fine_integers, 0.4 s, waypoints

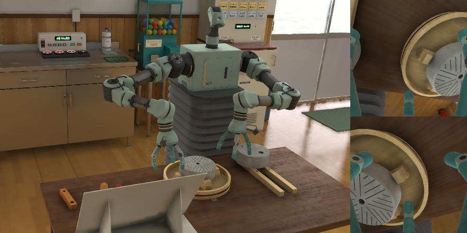R 453 -397 110, 24 8 -97, -87 -43 -25, 111, tips 0 -65 146, 56 32 146, -53 31 146. L 461 -86 131, 14 -16 -98, 82 -53 21, 142, tips 0 82 147, 71 -41 147, -70 -40 147. Base. Camera 1938 -1102 958, -84 40 -36, 41 91 7
45339,-39653,10986,-24944,15496,-2357,11089,0,-6457,14648,5557,3218,14623,-5334,3071,14647,46147,-8636,13136,25806,13934,776,14210,0,8203,14679,7108,-4104,14653,-7012,-4006,14690,0,0,0

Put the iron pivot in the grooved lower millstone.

46099,-43779,10464,-24419,16088,-5359,7940,0,-5312,14652,3774,2233,14627,-3712,2142,14659,48253,731,15086,25779,12665,3630,14210,0,8147,14710,7110,-4105,14652,-7040,-4075,14677,-8,16,1
